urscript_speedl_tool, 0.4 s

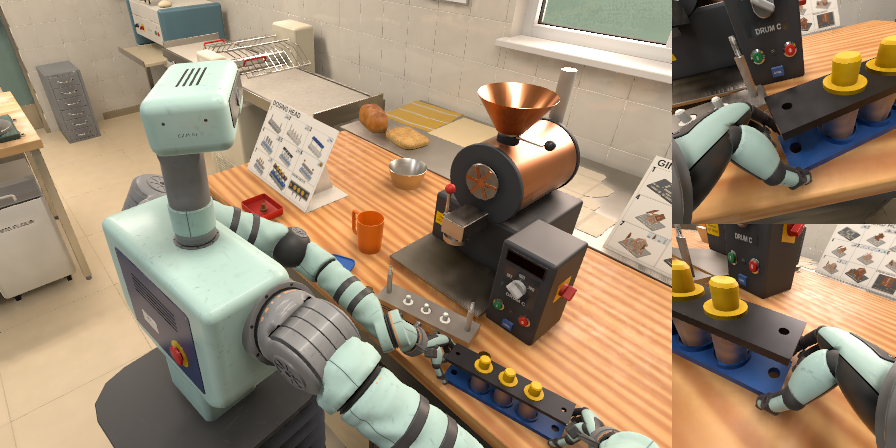R 433 858 511, -43 84 33, 62 0 79, 37, tips 13 5 105, 13 73 106, 6 37 62. L 248 858 655, 43 84 -34, -62 0 -79, 35, tips 13 -6 105, 13 -72 105, 5 -36 62. Base. Camera 870, -1 57 82, 100 1 0

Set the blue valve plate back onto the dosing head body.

speedl(in_tool([0.001, 0.001, 0.000, 0.00, 0.00, 0.00]), a=5) # right
rq_move(201) # right
set_thumb([0.004, 0.075, -0.014]) # right
set_index([0.007, -0.072, -0.014]) # right
set_middle([0.000, 0.000, -0.014]) # right
speedl(in_tool([0.001, -0.001, 0.002, 0.00, 0.00, 0.00]), a=5) # left
rq_move(193) # left
set_thumb([0.000, -0.001, -0.003]) # left
set_index([0.000, 0.024, 0.000]) # left
set_middle([0.000, 0.000, 0.000]) # left
set_base([0.000, 0.000, 0.000])
